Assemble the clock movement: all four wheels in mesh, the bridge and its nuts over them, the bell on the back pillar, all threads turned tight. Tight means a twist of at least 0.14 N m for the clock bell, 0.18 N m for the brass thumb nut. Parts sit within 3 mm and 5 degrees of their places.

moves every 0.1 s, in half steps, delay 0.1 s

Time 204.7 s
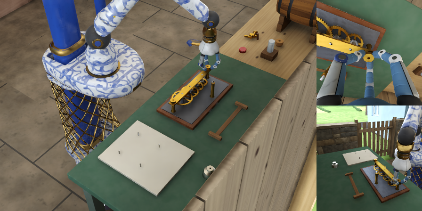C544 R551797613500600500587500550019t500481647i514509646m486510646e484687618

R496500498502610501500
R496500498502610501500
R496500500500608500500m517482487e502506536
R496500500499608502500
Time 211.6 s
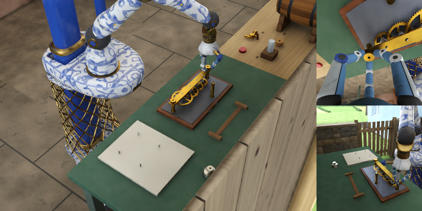C544 R550797613500600500400500507024t500479647i517510648m484510647e484688599

R500500500500546500500t500506498i492496497m506496497
R500500500500568500500t500516493i480489489m517489489
R498500499500588500500t500522489i473485483m524485483
R500500500500600500500t500523488i472484481m526483480
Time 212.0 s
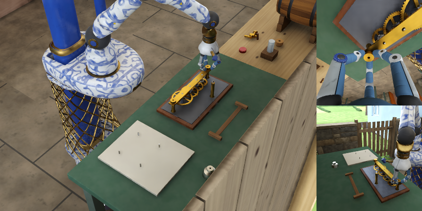C544 R550797613500600500412500547019t500481646i515508646m486509646e484687602

R500498500500606500500t500525486i470483478m528482478
R500498500500610500500t500526485i469483477m530481476e499496537
R498498499500610500500
R498498499500610500500
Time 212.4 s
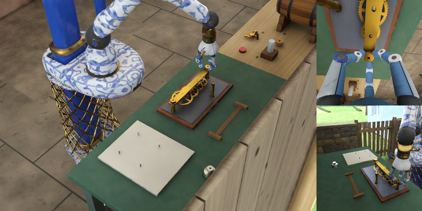C544 R551797613501600500473500596018t500481646i514508646m486509646e484687610

R498498499502610501500
R498498499501612503500
R498498499499608502500
R498498499500610500500
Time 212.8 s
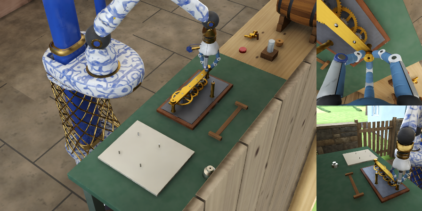C544 R551797613500600500553500585018t500482646i514508646m486509646e484687615

R498498499500610500500e500502535
R498498499500610500500
R497498501500606500500
R497498501500586500500
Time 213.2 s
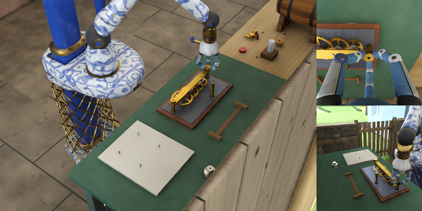C544 R551797613501600500598500518018t500482646i515508646m486509646e484687622

R497498501499566502500
R497498501502558501500
R497498501502554501500
R497498501500554500500
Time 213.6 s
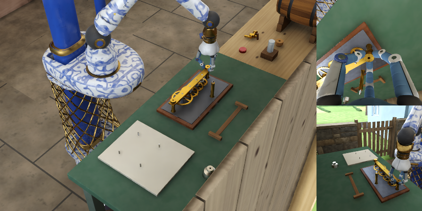C544 R551797613500600500595500467018t500482646i515508646m486509646e485688625

R497498501500554500500
R497498503500554500500t500524486m529479476
R497498503499554502500
R497498503499546502500e502506520
